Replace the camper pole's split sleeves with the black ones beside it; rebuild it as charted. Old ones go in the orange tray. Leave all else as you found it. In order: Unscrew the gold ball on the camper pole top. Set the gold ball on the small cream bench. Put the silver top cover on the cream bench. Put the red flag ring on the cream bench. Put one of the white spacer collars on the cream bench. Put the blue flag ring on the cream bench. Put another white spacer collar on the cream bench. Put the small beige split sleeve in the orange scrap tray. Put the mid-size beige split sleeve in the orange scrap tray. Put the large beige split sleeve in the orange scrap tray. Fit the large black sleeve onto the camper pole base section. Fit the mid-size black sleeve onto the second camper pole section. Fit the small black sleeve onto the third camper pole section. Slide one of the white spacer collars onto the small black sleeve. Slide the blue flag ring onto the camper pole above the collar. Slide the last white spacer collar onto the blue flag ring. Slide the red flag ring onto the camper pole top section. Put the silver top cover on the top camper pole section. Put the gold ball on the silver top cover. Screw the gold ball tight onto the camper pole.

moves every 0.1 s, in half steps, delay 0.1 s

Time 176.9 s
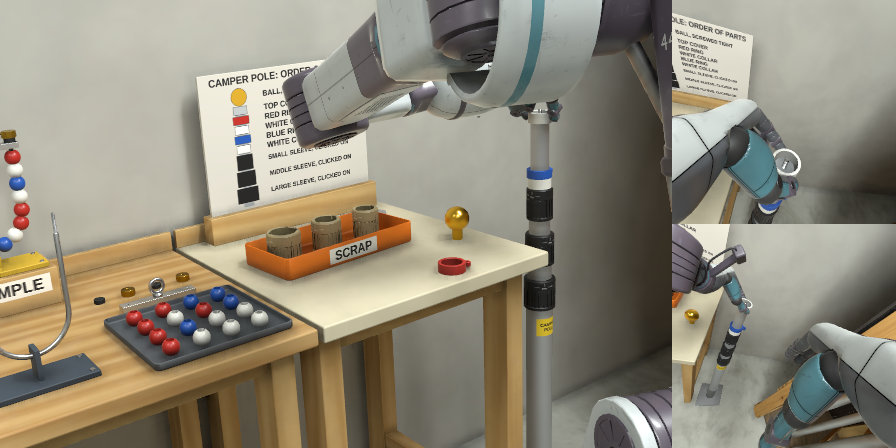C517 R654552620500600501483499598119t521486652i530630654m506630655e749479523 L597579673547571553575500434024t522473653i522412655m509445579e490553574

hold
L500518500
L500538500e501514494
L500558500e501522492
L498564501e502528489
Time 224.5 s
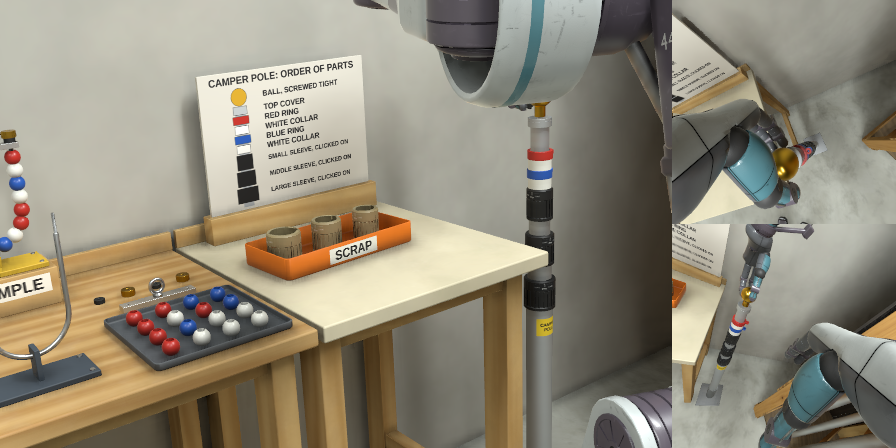C517 R654552620500600501483499598119t521486652i530630654m506630655e749478523 L597567675538587467565450443061t521483653i530402655m505401655e519504589

L496502491498400501500t500491500i500508500m500509500e497498500
L497500492498410501500t500490500i500505500m500506500e503498500
L499498491497424500500t500496500i500505500m500506500e506500501
L501502494497450500500t501501500i500502500m501501500
Lt502491498i500508498m501504498
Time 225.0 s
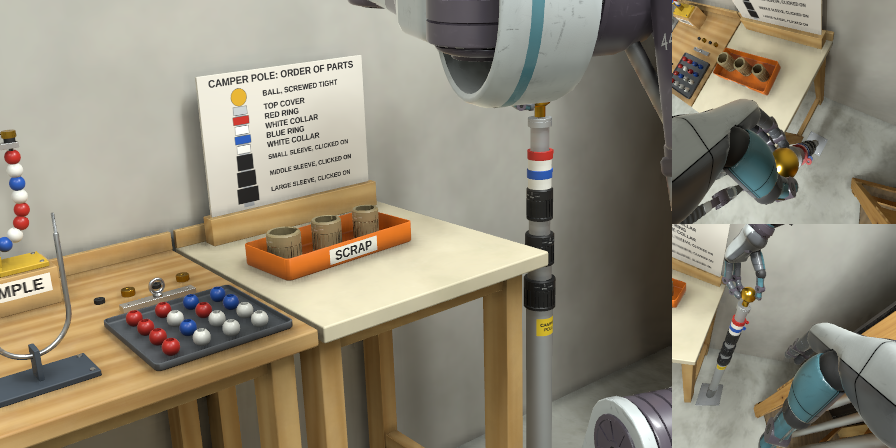C517 R654552620500600501483499598119t521486652i530630654m506630655e749478523 L597567674550586506586449509046t521475653i530409655m505410655e517503589

L500502500498498501500t502481496i499513497m501506497
Lt502476494i499515496m500508497
Lt502477495i499515497
Lt503477495i499517497m500509498
Lt503477495
L501502502500520500500
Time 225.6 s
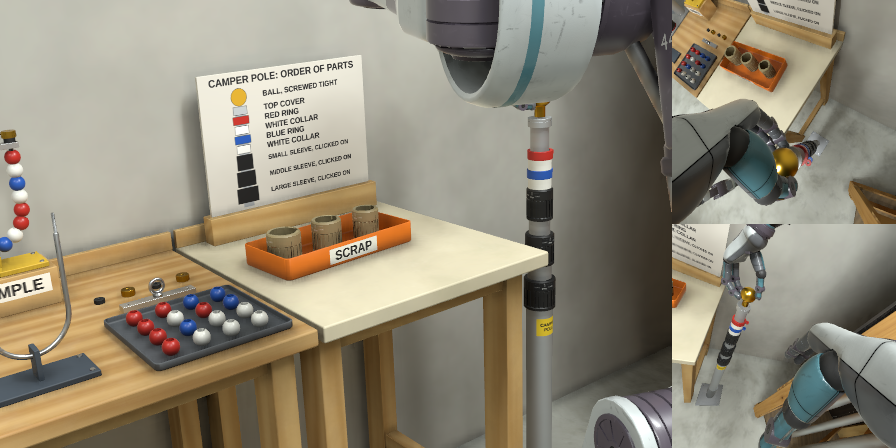C517 R654552620500600501483499598119t521486652i530630654m506630655e749478523 L597568674550587507586450512042t521474653i530411655m506411654e517503589

L502504506500550500500
L504504509500574500500e503500500
L507504510500590500500e506498501
L507504510502600499500e506502501
L510504508502602499500e510506500
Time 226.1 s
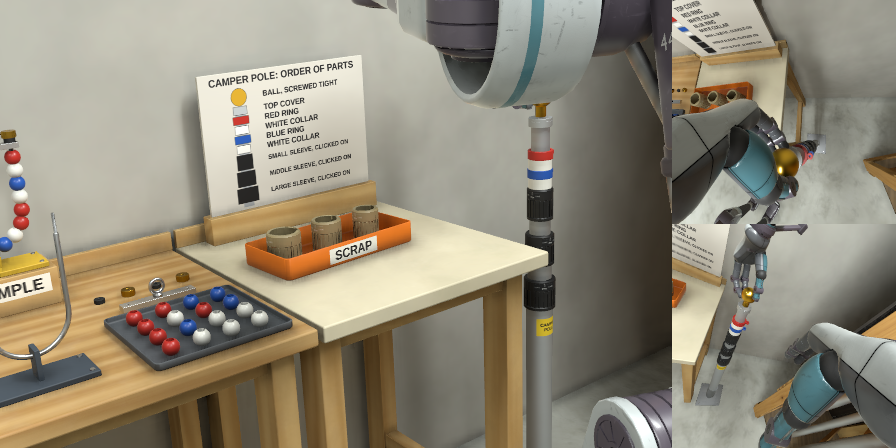C517 R654552620500600501483499598119t521486652i530630654m506630655e749479523 L598568675545586477577450462042t522474653i530411655m505412654e518503589

L512504506503600500500e514506500
L512504504504600499500t501477495i500515496m501507498e517508503
L511504502503602498500e517512503
L512504499502602499500e524512503
L512504499502600499500e527512503
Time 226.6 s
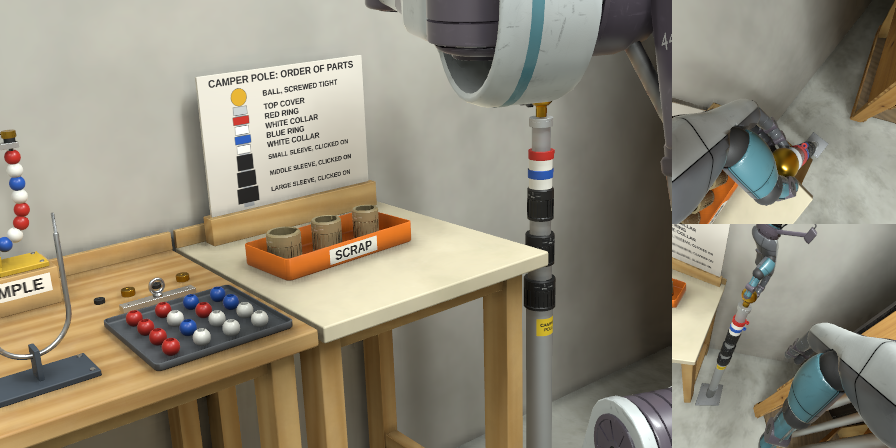C517 R654552620500600501483499598119t521486652i530630654m506630655e749478523 L599568675507586450513450415042t521474653i530411654m506412654e523505590

L510504498502602499500e524512500
L510504493502604499500t502476495m500507498e524512500
L509504492503604498500e520512501
L508506490503604498500e517512500
L505506489502606499500e516510501
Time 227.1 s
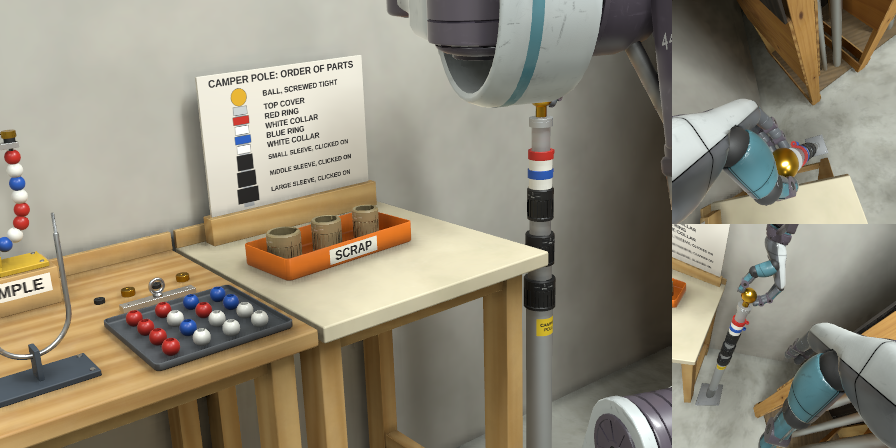C517 R654552620500600501483499598119t521486652i530630654m506630655e749478523 L599568674463586466436450441042t521474653i530411654m505412654e531508591

L502506489502608499500e511510502
L501506487500610497500e503510500
L498506487499612498500e498508501
L495506489499614498500e493508500
L492506491499616498500e487508499
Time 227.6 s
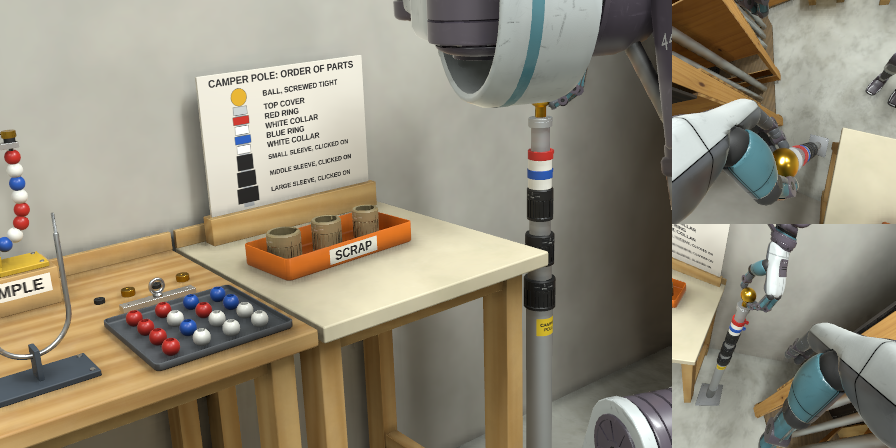C517 R654552620500600501483499598119t521486652i530630654m506630655e749478523 L599568673451586515418449525042t521474653i530411654m505412654e534509591

L490506492499616498500e482506498
L488506494499616498500e477504499
L486506498498616501500e476502500
L488506501498614501500e477500499
L488506504498610501500e477498499
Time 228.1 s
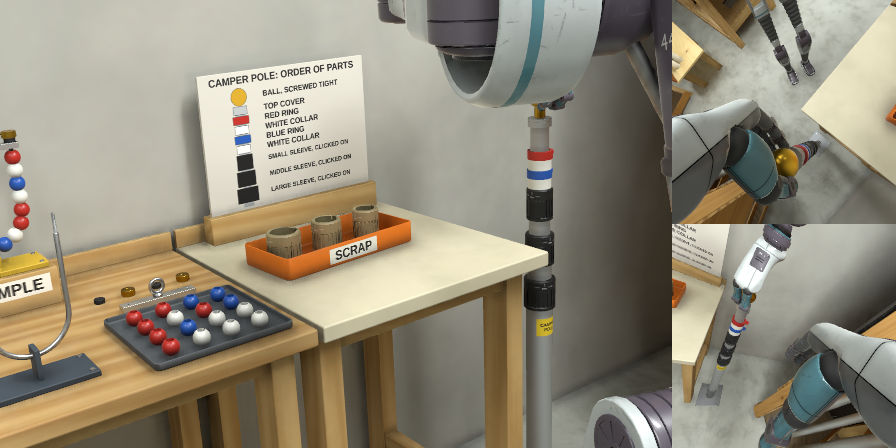C517 R654552620500600501483499598119t521486652i530630654m506630655e749478523 L598568673491586551485449585042t521474653i530411654m505412654e527509590

L491504504498594501500e482496498
L493504505498574501500t501480496i500512498m500506499e484496499
L497502502498544501500t500492499i500505499m500502499
L498500501498516501500t500501500i500499500m500499500
hold
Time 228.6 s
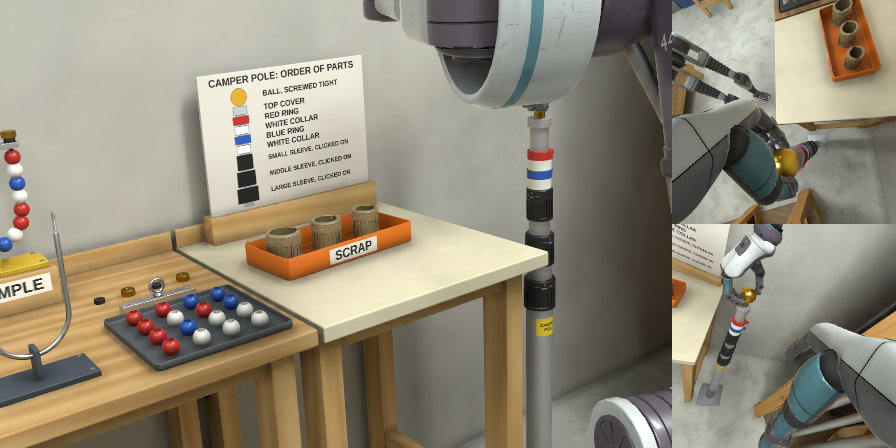C517 R654552620500600501483499598119t521486652i530630654m506630655e749479523 L597568674524586544542450576044t521475653i530411654m505411655e522508590

L501500502500496500500i500499500m500499500
L503500498500474500500t500501500m500499500
L507500495498444501500t500502500i500498500m500497500
L511500495498418501500t500506500i500493500m500492500e528504502
L513502498497400500500t500506500i500492500e530502501
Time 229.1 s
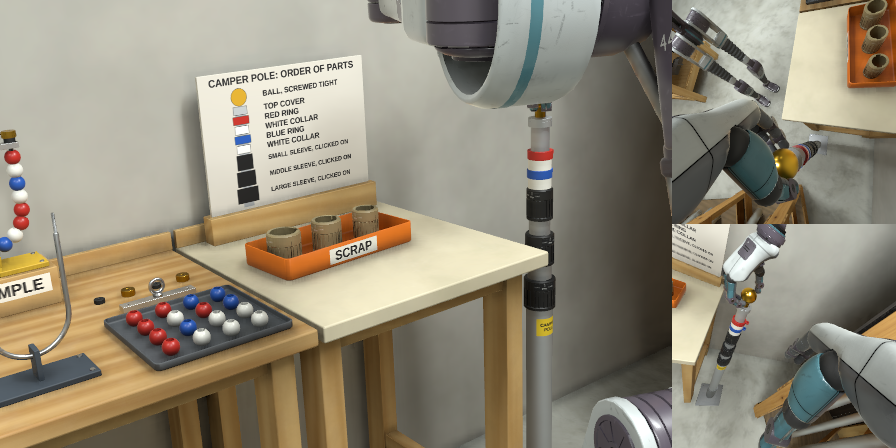C517 R654552620500600501483499598119t521486652i530630654m506630655e749479523 L597568674510587549518450585049t521478653i530408654m505408655e524509590

L513502501497390500500t500504500i499495500e532502500
L514502502498386501500e532504500
L511500505500384500500e526502502
L510502508499384498500m501500500e520502501
L507498510499386498500e514498500
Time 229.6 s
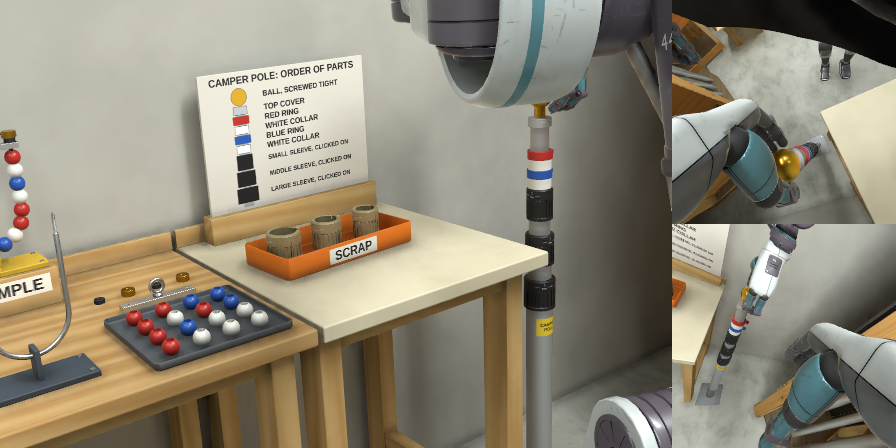C517 R654552620500600501483499598119t521486652i530630654m506630655e749478523 L599568673462586533435450557060t521483653i529402654m505402655e533510591

L505500511500386500500e507498500
L502500513500388500500e497496500
L499502513500390500500e489496498
L496500512500392500500e480494499
L494498512502394499500e471492501
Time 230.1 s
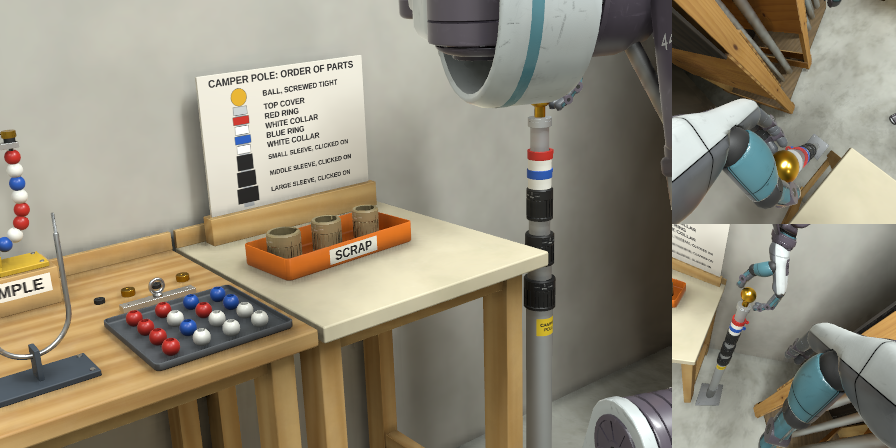C517 R654552620500600501483499598119t521486652i530630654m506630655e749479523 L600568674453586482419449470061t521483653i529402654m506402655e536509591

L490500510502396499500e466494500
L489498508500400500500e464490498
L489500505500400500500e463490499
L489502505500400500500e463492499
L491498504500400500500e464488498
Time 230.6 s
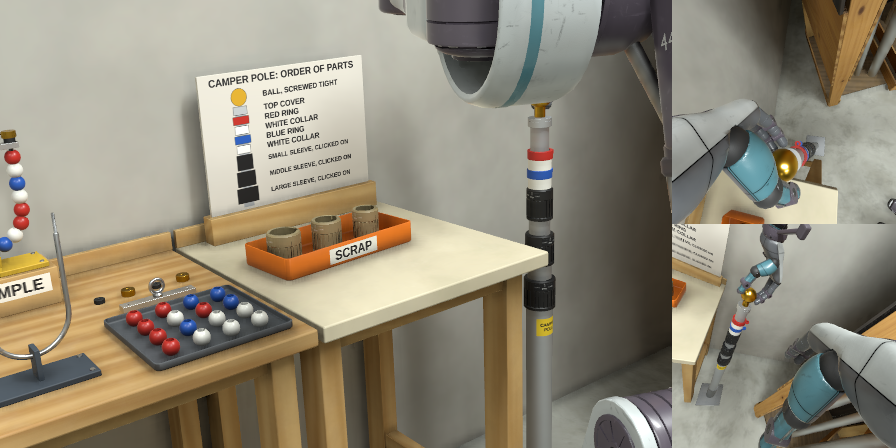C517 R654552620500600501483499598119t521486652i530630654m506630655e749479523 L599568675488586451480450416061t521483653i529402654m506402655e528507590

L488500501500400500500e466490497
L488502496498400501500e471492496
L488496496498400501500e476490497
L493502493498400501500e482494498
L493502493498400501500e486494498
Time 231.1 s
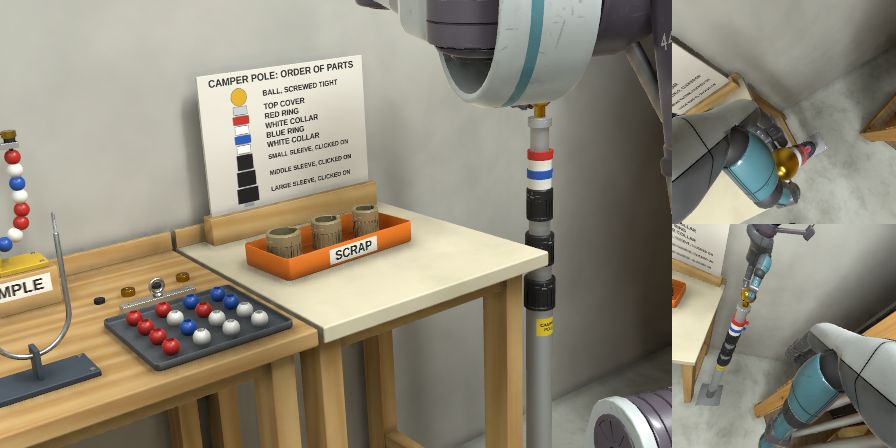C517 R654552620500600501483499598119t521486652i530630654m506630655e749479523 L598568675533586462557450435061t521483653i529402654m506402655e520504590

L494498492498400501500e493494497
L496500491498402501500e499498498
L499504491498414501500e504502502
L500502493497430500500e507502503
L502500496497460500500
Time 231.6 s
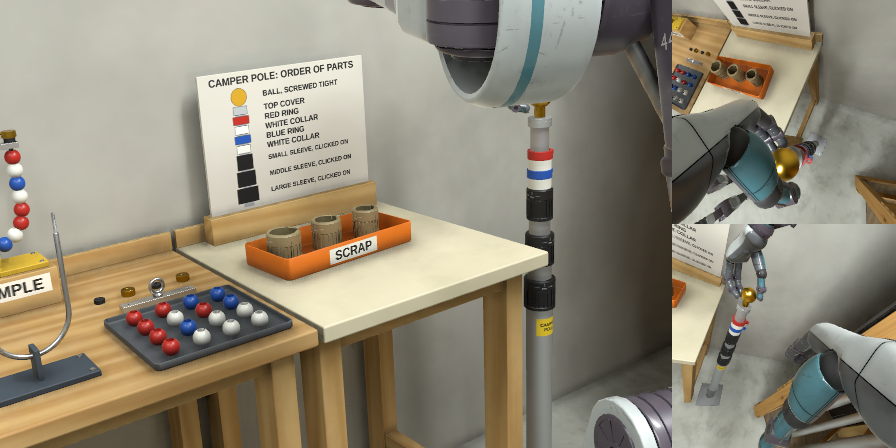C517 R654552620500600501483499598119t521486652i530630654m506630655e749478523 L597568674550587502586450502061t521483653i529402654m506402655e517503589

hold
hold
hold
L498496501t500498500i500502500m500502500
L497494500t500494500i500505500m500506500
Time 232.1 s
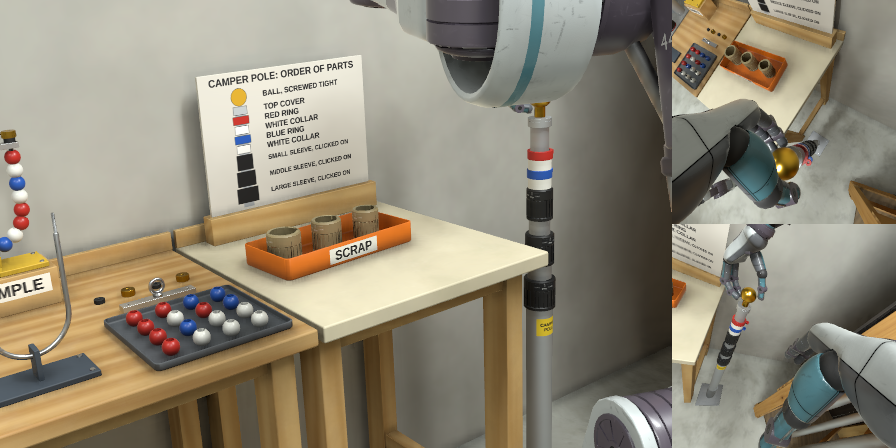C517 R654552620500600501483499598119t521486652i530630654m506630655e749478523 L597568674550586507586450512061t521483653i529402654m506402655e517503589

L497496500t500491500i500508500m500509500
Lt500489500i500510500m500505500
Lt500497500i500505500m500506500
Lt501497499m500502499
Lt502485497i500510498m500505498
Lt503472493i500517496m500508497
Lt503470492i500519495m500509497
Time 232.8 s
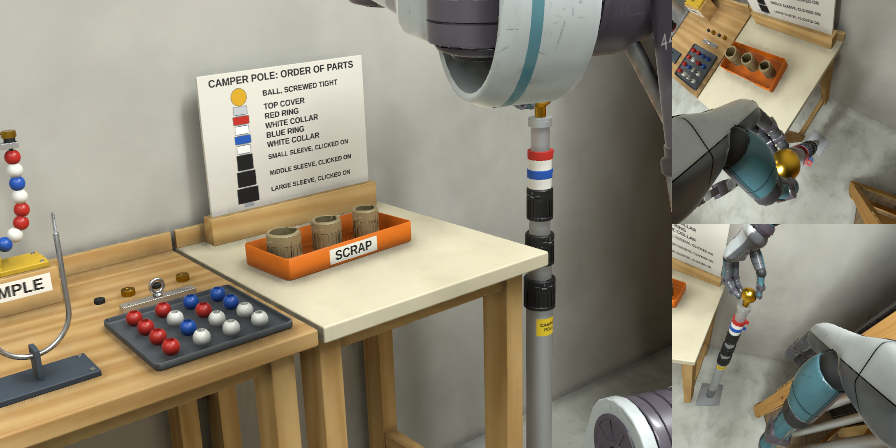C517 R654552620500600501483499598119t521486652i530630654m506630655e749478523 L597567674550586507586450512044t521474653i530410655m506411654e517503589

Lt503469492i500521495m500511497
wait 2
L501502504500528500500t502472493i499520496
L501504509500560500500t502473494i499518496m500509498
L502506510501582502500t502474494e503500500
L505508511503594500500t502476495i500516496m501507498e503500500
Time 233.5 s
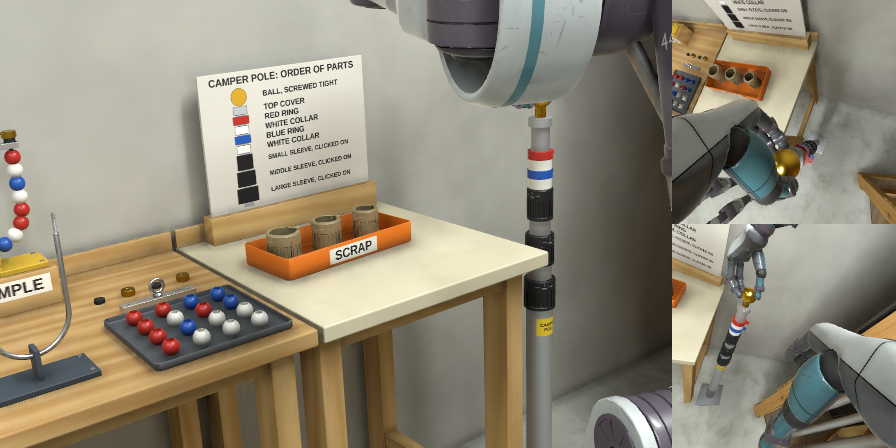C517 R654552620500600501483499598119t521486652i530630654m506630655e749478523 L597567675550586492585450487042t521474653i530411655m505412654e517503589

L508510511502598499500t501478495i500514497e508506501
L510512510502598499500t501479495m501506498e511510502
L512512506503600500500i500513497e516510501
L513510505504600499500t502477495e518512502
L514510502504600499500t502472494i499514497m500506499e521512502
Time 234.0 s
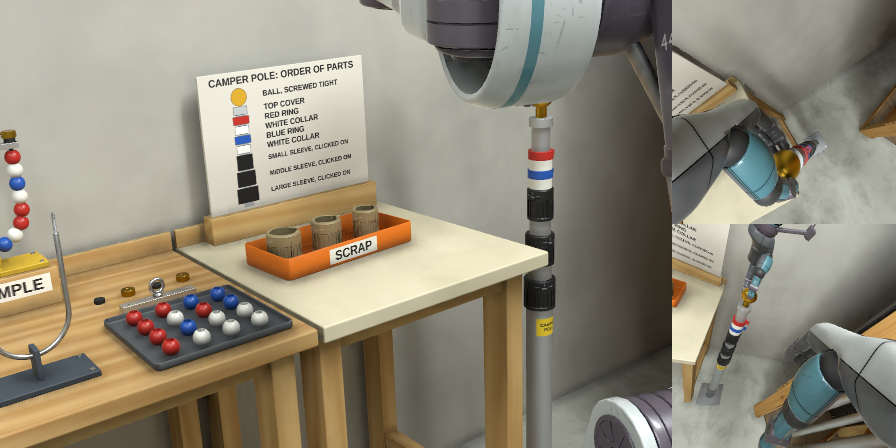C517 R654552620500600501483499598119t521486652i530630654m506630655e749478523 L598567675523586455540449424043t521476653i530412654m506413654e521504590

L513510501503600500500t502470493i499516496m500507498e524514503
L513510498503600500500e524514503
L514512495503600498500t502472493e524514503
L513512494503602498500e523514501
L509512492502604499500e523514501
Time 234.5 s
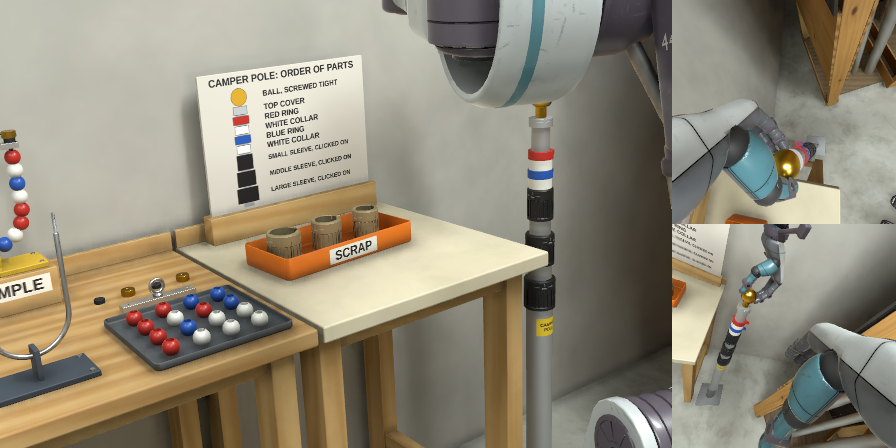C517 R654552620500600501483499598119t521486652i530630654m506630655e749478523 L599567675477586455461450423042t521475653i529412654m506413654e530507590

L508512490502606499500e518514502
L506512488502606499500e510514500
L504512488502608499500e504512499
L499512488500610497500e498512501
L496512488500612497500e493512500
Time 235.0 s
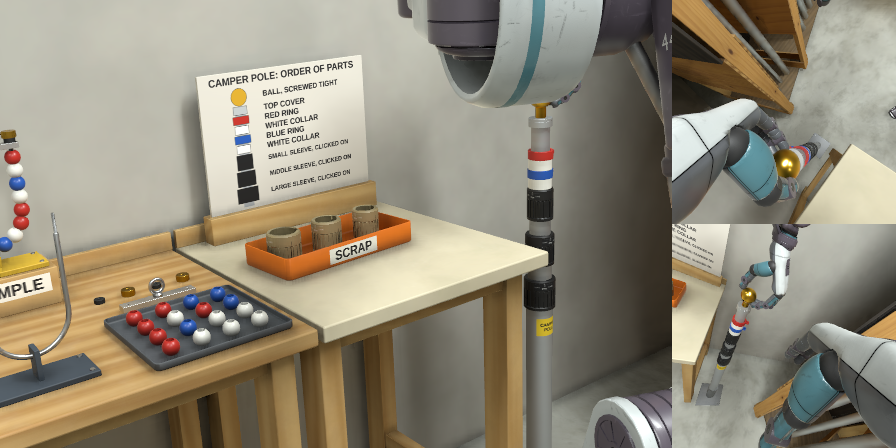C517 R654552620500600501483499598119t521486652i530630654m506630655e749478523 L600567674449586496414449492042t521475652i529412654m506413654e535508591

L492512489499614498500e486510500
L490512490499614498500e483508500
L489512491497614500500e478510500
L487510495497616500500e476506500
L486510498497608500500e476504500
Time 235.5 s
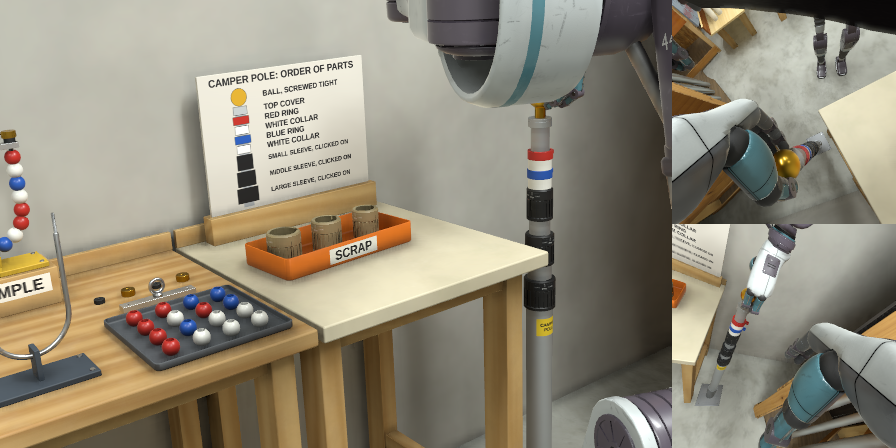C517 R654552620500600501483499598119t521486652i530630654m506630655e749478523 L598567673472586543453449572042t521476652i529412654m506414654e531509591

L488510501497590500500e480502499
L491510501498564501500e487502499
L497510500497532502500
hold
hold
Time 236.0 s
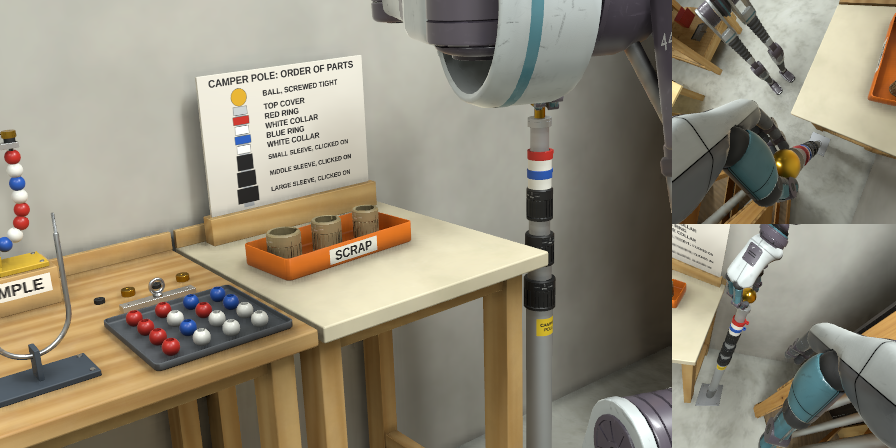C517 R654552620500600501483499598119t521486652i530630654m506630655e749478523 L598567673501586551502449586042t521475653i529412654m506414654e525509590

hold
Lt502473494m500507498
L498504501t501487498i500507499m500504499
L498500501t500501500i500500501m501500500
L500500503i500499500m500499500
L501500502
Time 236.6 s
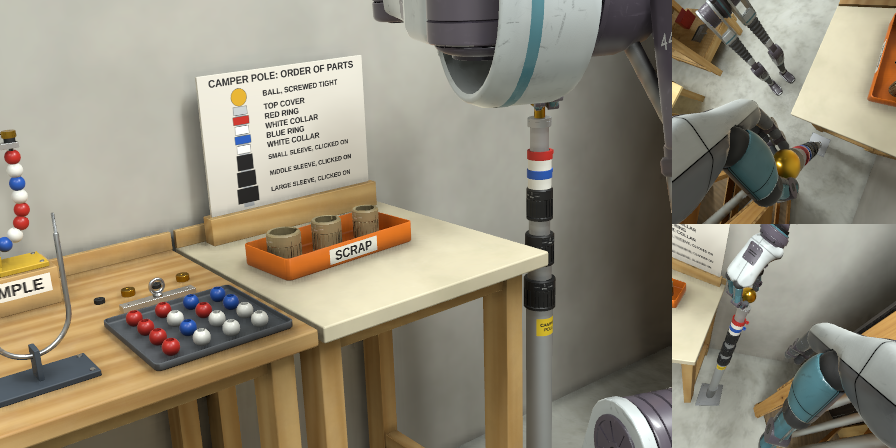C517 R654552620500600501483499598119t521486652i530630654m506630655e749478523 L597567673501586550502450586045t522477653i530410655m506413654e525509590

Lt499500500i500499499m500499500
Lt500501500m500498500
Lt500505500i500495500m500494500
Lt500508500i500490500m500488500
Lt500506500m500491500
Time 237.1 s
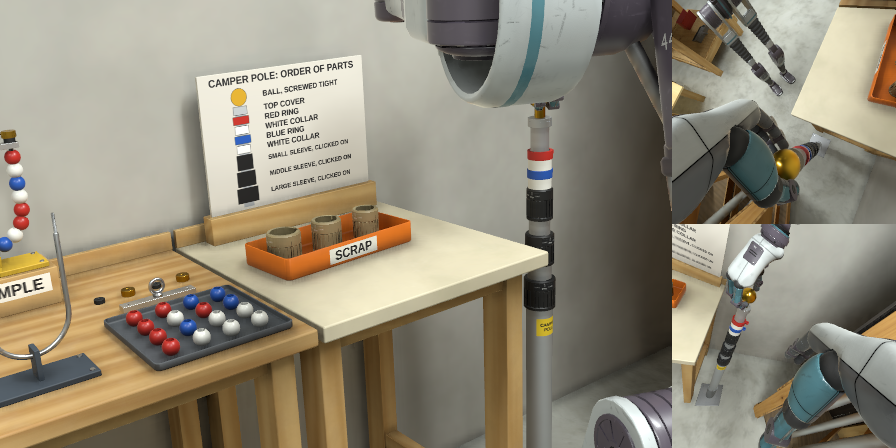C517 R654552620500600501483499598119t521486652i530630654m506630655e749478523 L598567673501587550502450587053t521480653i530407654m506408654e526509590

L500498500t500502500i500496500
L500478500
L500454497
L500438493
L499436481e486464498
